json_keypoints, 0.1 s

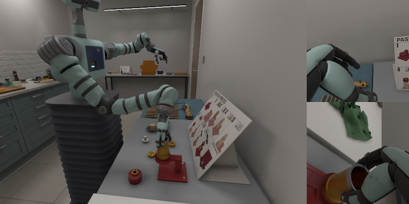R 478 -301 150, 0 0 -100, -23 -97 0, 42, tips 12 12 104, 18 65 105, 3 66 105. L 437 201 441, 25 -43 -87, -87 -50 0, 34, tips 13 -7 105, 13 -71 105, 5 -36 62. Base. Camera 509 -828 499, -12 94 -32, 99 13 -2
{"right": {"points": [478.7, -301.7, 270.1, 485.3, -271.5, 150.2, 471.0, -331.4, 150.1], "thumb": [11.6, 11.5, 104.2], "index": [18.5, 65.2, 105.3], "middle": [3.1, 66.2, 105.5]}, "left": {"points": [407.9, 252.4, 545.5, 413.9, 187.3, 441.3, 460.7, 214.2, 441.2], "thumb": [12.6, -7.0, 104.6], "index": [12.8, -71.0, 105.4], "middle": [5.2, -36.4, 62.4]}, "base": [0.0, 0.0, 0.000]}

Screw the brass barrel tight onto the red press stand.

{"right": {"points": [479.8, -300.1, 270.8, 484.4, -277.3, 150.9, 474.0, -322.7, 150.8], "thumb": [14.1, 21.5, 103.2], "index": [18.0, 58.7, 104.8], "middle": [3.1, 61.7, 105.0]}, "left": {"points": [408.3, 252.9, 545.1, 414.2, 187.6, 441.0, 461.1, 214.5, 440.8], "thumb": [12.7, -7.1, 104.6], "index": [12.8, -71.2, 105.4], "middle": [5.2, -36.2, 61.8]}, "base": [0.0, -0.1, 0.000]}
